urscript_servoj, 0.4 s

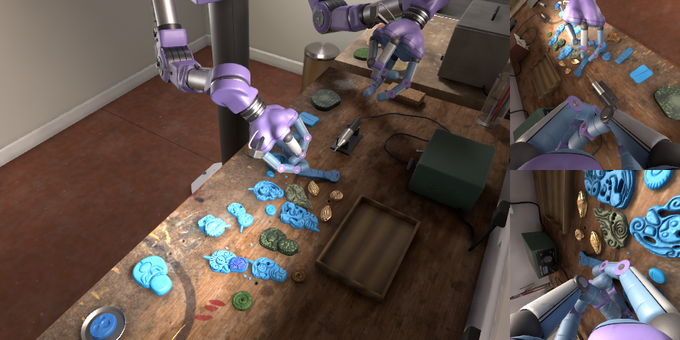R joints 27 9 85 67 -94 -148, 754 -198 37, 51 48 -71, -85 17 -50, 0, tips 0 36 115, 6 0 172, 0 31 180, 20 1 138. L joints 43 -6 78 90 -133 94, 704 25 156, 11 -70 -71, -92 -34 19, 0, tips 0 -37 116, -21 1 136, 0 -37 179, -37 1 179. Camera 1265 -659 660, -62 38 -69, 52 85 0
servoj([0.4766, 0.1573, 1.4851, 1.1699, -1.6460, -2.5801]) # right
rq_move(255) # right
set_thumb([0.000, 0.036, 0.115]) # right
set_index([0.006, 0.000, 0.172]) # right
set_middle([0.000, 0.031, 0.180]) # right
set_ring([0.020, 0.001, 0.138]) # right
servoj([0.7487, -0.0974, 1.3657, 1.5646, -2.3129, 1.6377]) # left
rq_move(255) # left
set_thumb([0.000, -0.037, 0.116]) # left
set_index([-0.021, 0.001, 0.136]) # left
set_middle([0.000, -0.037, 0.179]) # left
set_ring([-0.037, 0.001, 0.179]) # left

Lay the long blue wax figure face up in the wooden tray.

servoj([0.5280, 0.1219, 1.4813, 1.1277, -1.7520, -2.4969]) # right
set_thumb([0.000, 0.034, 0.121]) # right
set_index([-0.004, 0.000, 0.167]) # right
set_middle([-0.001, 0.031, 0.181]) # right
set_ring([0.025, 0.000, 0.126]) # right
set_thumb([0.000, -0.034, 0.121]) # left
set_index([-0.025, 0.000, 0.127]) # left
set_ring([-0.037, 0.000, 0.179]) # left
